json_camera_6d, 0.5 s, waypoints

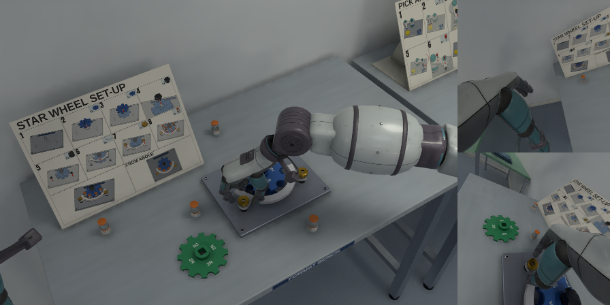R 37 116 1113, 6 68 73, -99 -4 12, 23, tips 22 28 153, 22 88 154, 9 54 93. L -369 225 688, 5 69 72, 75 45 -48, 119, tips 22 14 152, 30 -130 154, 6 -130 154. Camera 946, -6 -69 -72
{"right": {"position": [0.037, 0.116, 1.113], "rotation": [-0.111, 0.731, -0.674, -0.992, -0.040, 0.119], "gripper": 0.023, "thumb": [0.022, 0.028, 0.153], "index": [0.022, 0.088, 0.154], "middle": [0.009, 0.054, 0.093]}, "left": {"position": [-0.369, 0.225, 0.688], "rotation": [0.656, -0.569, 0.496, 0.753, 0.448, -0.481], "gripper": 0.119, "thumb": [0.022, 0.014, 0.152], "index": [0.030, -0.130, 0.154], "middle": [0.006, -0.130, 0.154]}}

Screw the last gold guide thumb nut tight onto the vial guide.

{"right": {"position": [0.038, 0.115, 1.113], "rotation": [0.632, 0.540, -0.556, -0.773, 0.490, -0.403], "gripper": 0.021, "thumb": [0.022, 0.031, 0.153], "index": [0.023, 0.088, 0.154], "middle": [0.009, 0.054, 0.093]}, "left": {"position": [-0.369, 0.224, 0.689], "rotation": [0.662, -0.570, 0.487, 0.747, 0.451, -0.487], "gripper": 0.119, "thumb": [0.022, 0.014, 0.152], "index": [0.030, -0.130, 0.154], "middle": [0.006, -0.130, 0.154]}}
